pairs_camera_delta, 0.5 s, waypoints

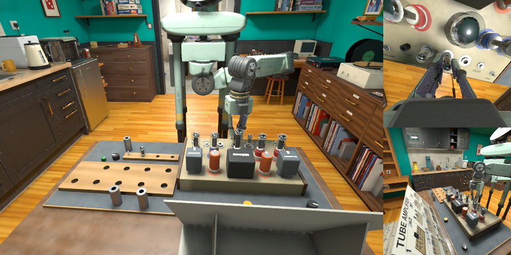R 165 24 763, 2 88 48, -98 10 -15, 19. Base. Camera 514, -2 -88 -48

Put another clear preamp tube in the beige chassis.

position x=+0 y=+16 z=+9 rotation rx=+0.0 ry=+0.1 rz=-0.3 grip=-19 | base forward=+0 left=+0 turn_left=+0.0
